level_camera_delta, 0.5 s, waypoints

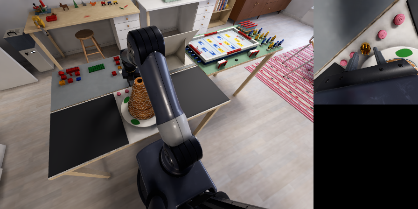R -158 631 578, 0 100 -1, 100 0 2, 47. Base. Camera 694, 0 84 54, 100 0 0

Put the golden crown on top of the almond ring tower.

R499534501 B500500500
